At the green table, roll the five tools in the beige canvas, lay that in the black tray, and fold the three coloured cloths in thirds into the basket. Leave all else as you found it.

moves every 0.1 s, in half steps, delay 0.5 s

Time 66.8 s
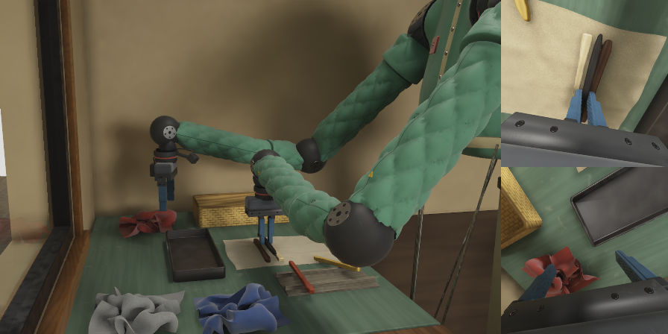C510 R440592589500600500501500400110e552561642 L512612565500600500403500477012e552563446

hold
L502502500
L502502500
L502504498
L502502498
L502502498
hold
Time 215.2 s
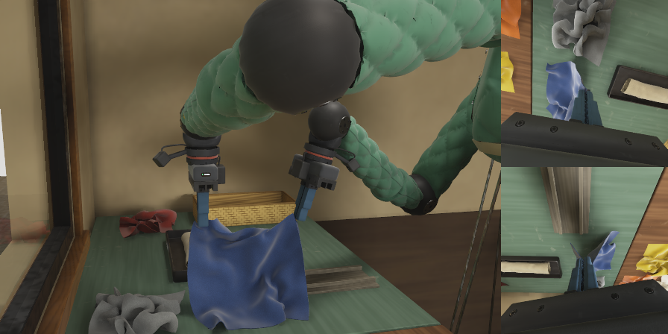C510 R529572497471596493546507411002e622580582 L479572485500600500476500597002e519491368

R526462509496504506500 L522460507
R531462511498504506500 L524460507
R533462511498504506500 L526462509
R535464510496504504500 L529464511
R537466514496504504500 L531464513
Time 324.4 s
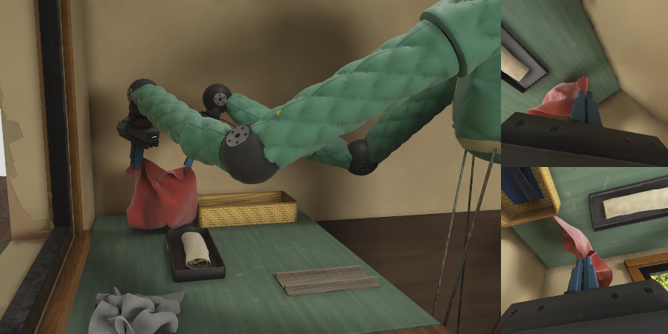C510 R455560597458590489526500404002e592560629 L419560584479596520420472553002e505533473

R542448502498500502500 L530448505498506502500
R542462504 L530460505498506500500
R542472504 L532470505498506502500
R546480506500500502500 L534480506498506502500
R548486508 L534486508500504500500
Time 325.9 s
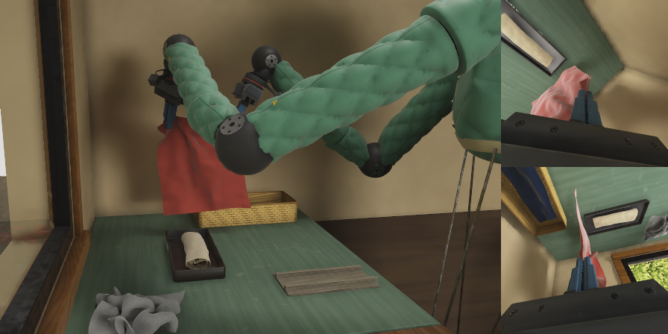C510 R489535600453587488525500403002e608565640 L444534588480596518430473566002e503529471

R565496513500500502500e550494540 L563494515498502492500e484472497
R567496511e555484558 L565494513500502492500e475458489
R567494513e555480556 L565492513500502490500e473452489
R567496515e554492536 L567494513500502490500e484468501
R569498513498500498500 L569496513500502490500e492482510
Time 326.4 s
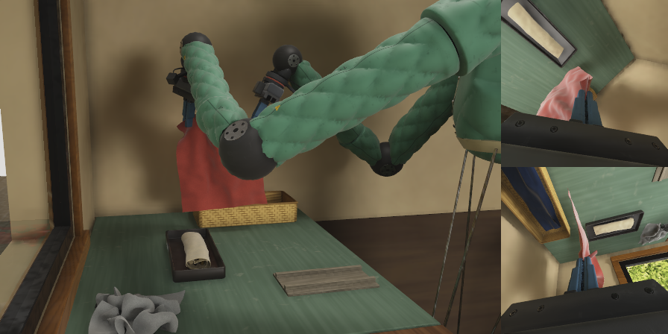C510 R504534603452587487525499403002e620564650 L458534591485597518431477569002e504531473

R567496513 L567498513500502490500e490480508
R544498508 L542496508e490478506
hold
hold
hold
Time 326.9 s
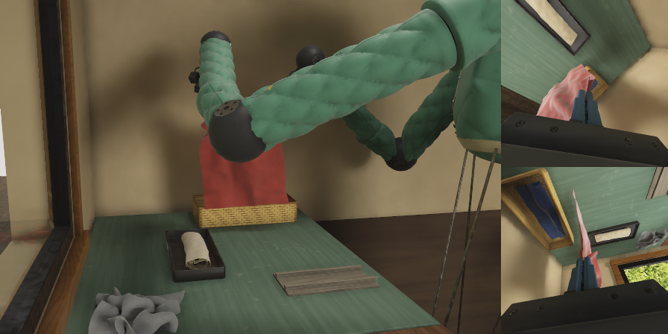C510 R522533607451586487524499403002e636563661 L475533596493598517431483570002e500522470

hold
L504496498
R504496496 L506496498
R504496494
hold
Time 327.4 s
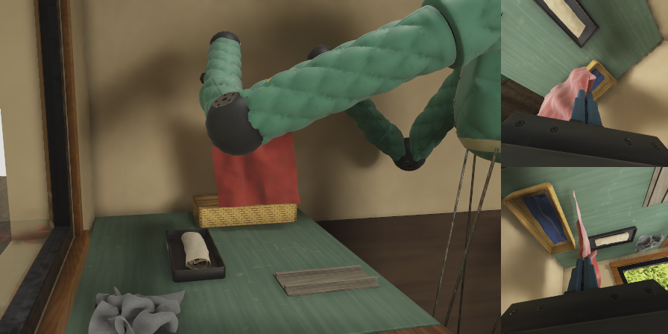C510 R527534609452587487524499403002e640563663 L480533597496598517430485570002e498520469

hold
hold
L502496496
hold
hold
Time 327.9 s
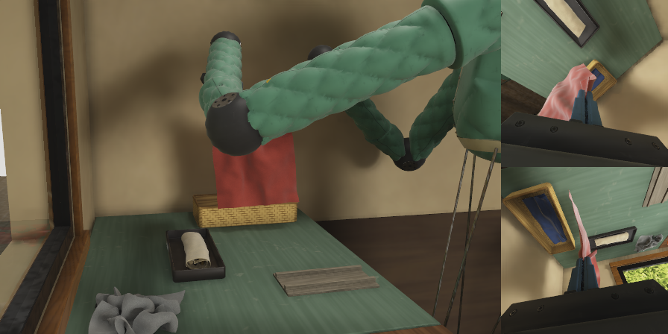C510 R527533608452587487524499403002e640563663 L481533597496598517430485570002e498520469

hold
hold
L502498498
hold
hold
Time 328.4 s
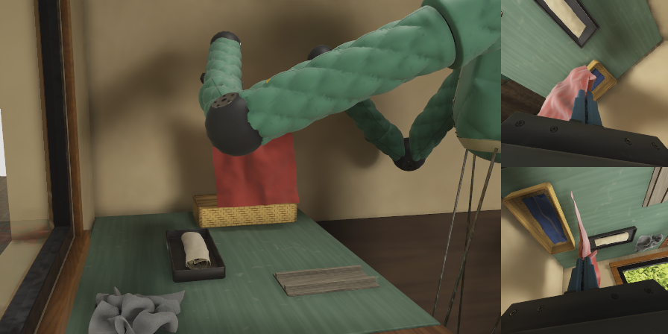C510 R527533608452587487524499403002e640563663 L481533597496598517430485570002e498520469

hold
hold
R506520504502500498500 L502518500
R510540510502500496500 L502540504500502498500
R514550509502500494500 L502550506
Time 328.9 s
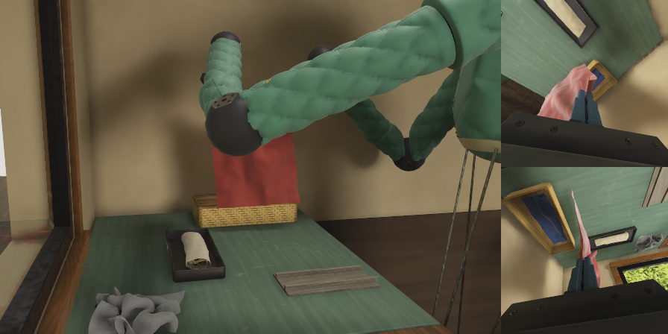C510 R527533608452587487524499403002e640563663 L481533597496598517430485570002e499520469

R512544507502500494500 L502542506
R510542506504500494500 L502542502
R510538502 L502538500
R508534500502500496500 L502532498
R506530498502500496500 L502528496
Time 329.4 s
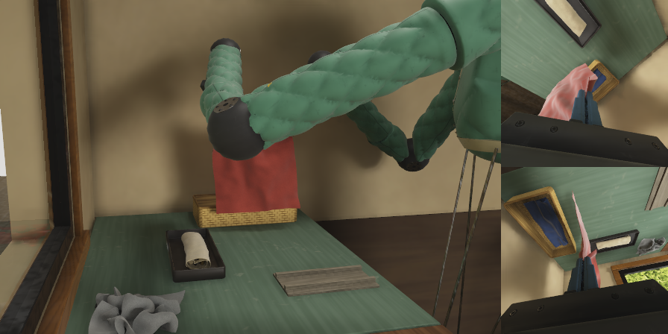C510 R529540610454588488524499403002e646564663 L481540598497599517431486571002e500523469

R504524492504500496500 L504524492
R505520486 L503522486
R505516478504502498500 L505516478502498502500
R507516470504502498500 L509514470504498502500
R508516464504502498500 L510514465504498500500
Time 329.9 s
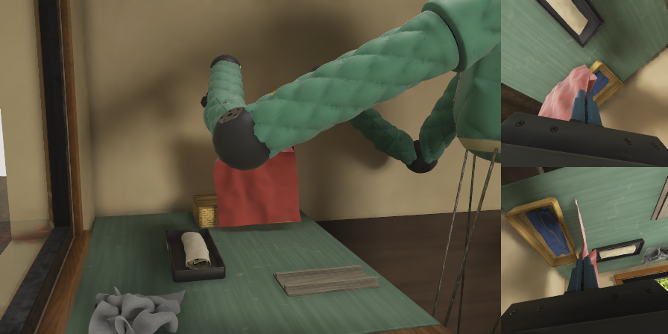C510 R531551611458590489524500403002e651565663 L481550599497599517431485571002e502527469

R510518463504500498500 L508518464504498500500
R510522463504500496500 L508522464504498500500
R510528463506500496500 L508530462506498500500
R510534460506500496500 L512536459506498500500
R510538458506500496500 L512538455506496500500
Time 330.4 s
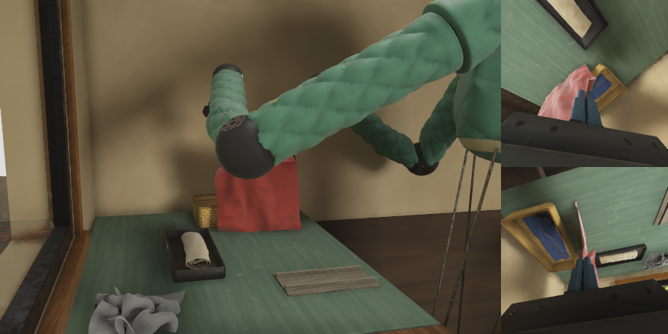C510 R532556606460591493523503403002e651567661 L483556593496598519430484570002e504531461

R512540455504500496500 L512540455506496500500
R514544451504500496500 L512544451506494500500
R514546451506500496500 L514546453508494502500
R514548451506500494500 L514548449508494502500
R514548451506500494500 L514548449508496500500
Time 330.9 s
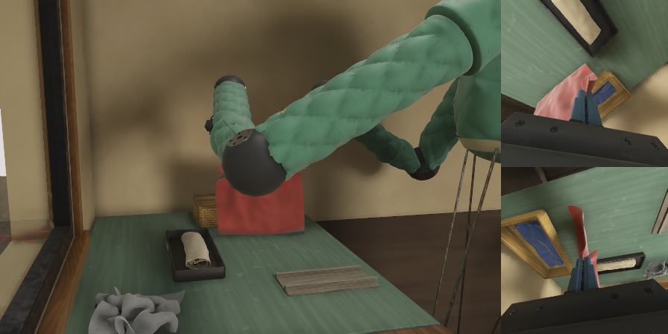C510 R534565596463593497523506403002e650571656 L485564584495597523429480567002e508536449

R514546451504500496500 L512546451508496500500
R514546453504500496500 L512546453506494500500
R514546453504500496500 L512546453506494500500
R512544455504500496500 L514544457506496500500
R512542457504500496500 L514542457506496500500
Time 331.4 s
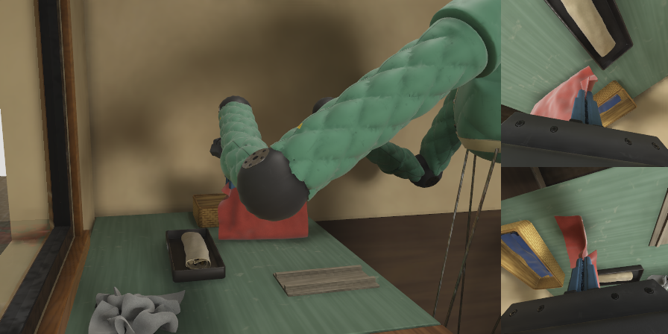C510 R537577583468595501524509403002e650576648 L488577571493595529425476562002e516542432

R512540457504500496500 L514540459506496500500
R514542455504500496500 L512542455508494500500
R514542459504498496500 L512540457508494502500
R514542459504498496500 L512542457506496500500
R512538459504500496500 L512540459506496500500
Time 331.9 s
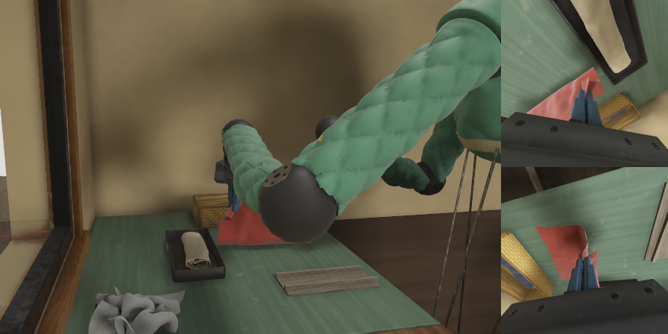C510 R540590572471596505524512404002e650581641 L491589559492594535423472557002e524545418

R512538459502500496500 L512538461506496500500
R510534463502500496500 L512534463506496500500
R511530467502500496500 L510530465504496500500
R511528469502500496500 L511528467504494500500
R511528469 L509526470504494500500
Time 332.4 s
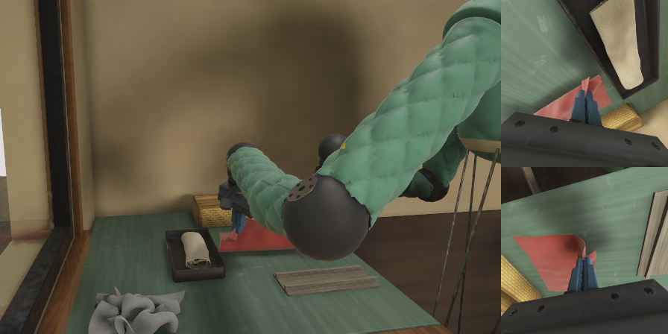C510 R543601560475597508525514404002e650584633 L494601548491591540420469552002e533546405

R511524471500500498500 L509524474504496500500
R509520474500500498500 L509522476504496498500
R507520478500500496500 L509520476504496498500
R507516480 L507514480504496500500
R505508488 L505508488
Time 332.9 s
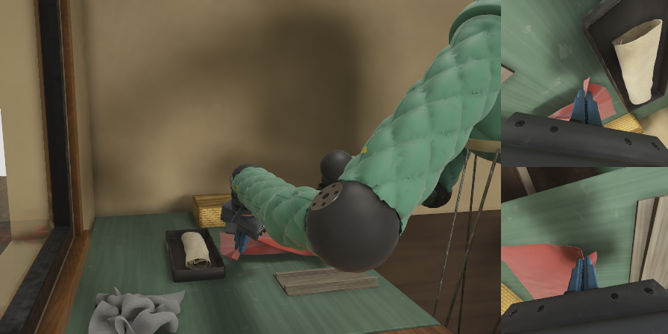C510 R545610551479597509526515405002e649587626 L496609539490589543418467547002e539545396

R504502496 L504502496500498500500
hold
hold
hold
hold
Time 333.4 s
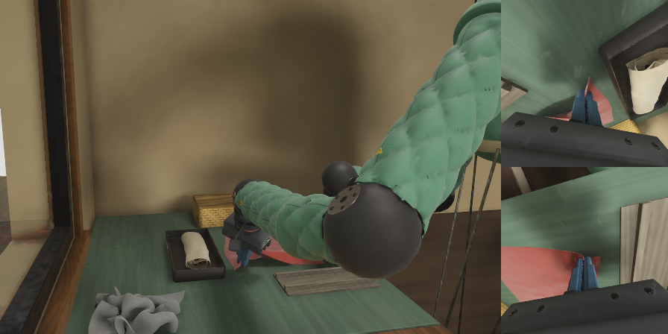C510 R547615545481598510526514405002e649589622 L497615533489588546417467544002e543545390

R502498502 L500496502
R502500504 L500496504
hold
hold
hold
hold
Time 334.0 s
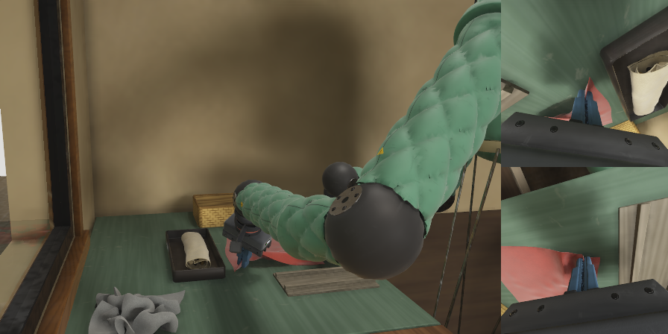C510 R547615545481598509526514405002e649589622 L497615533489588546416467544002e543545390

hold
hold
R508498500500502498500
R516498499500504496500 L502498500
R520498497498504496500
R522498497498504496500
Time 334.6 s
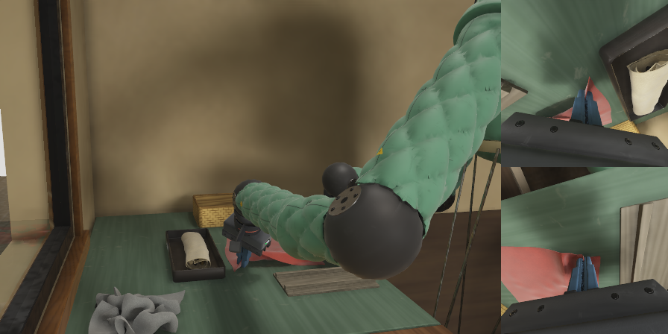C510 R547615546481598509526514405002e650589622 L497615533489588546416467544002e543545391

R522500499498502494500 L502496500
R520500501498502494500
hold
R508498502500502498500
hold
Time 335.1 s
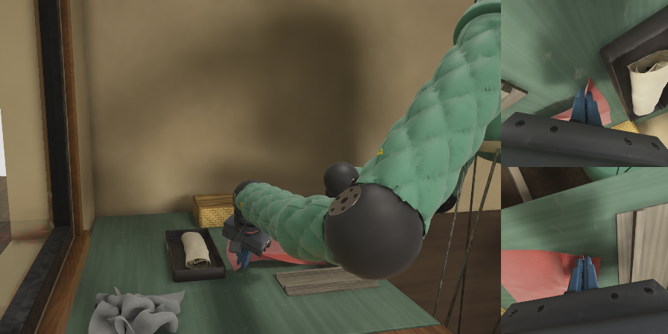C510 R550615545484598509524513404002e652590621 L497615533489588546416467544002e543545391

L496494498
R506500502500500498515 L496494498500500500514
R506498502500500498514 L494492498
R508498504500500498524 L494490498500498500524
R504494502 L498488498
R504494502500500500514 L500484498500500502504
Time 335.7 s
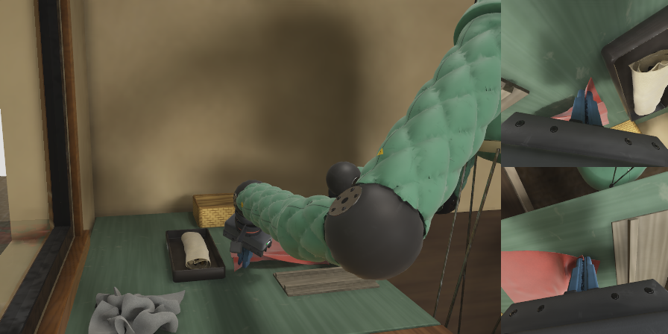C510 R552615545485599508523511403002e653590620 L498615533489588546416467544002e543545391

R502488500 L502480498498502502500
R502482500498500502503 L504478496496502502503
R502472500496500502500 L502474494494504502500
R504466502496500502503 L502472492494506502503
R504466502496500500500 L504472494492508502500
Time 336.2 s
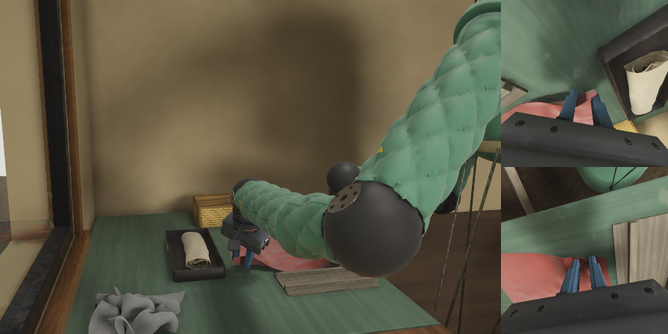C510 R553615545486599507524511403030e653590621 L496613533489588546416467544030e543544390

R502472502496500500504 L504476496490510502504
R502478504496500500500 L500480504486516505500
R502482506496502500500 L497480512484520507500
R502490508496504498500 L497486518486522505500
R500492508496504500504 L497488518488520505503
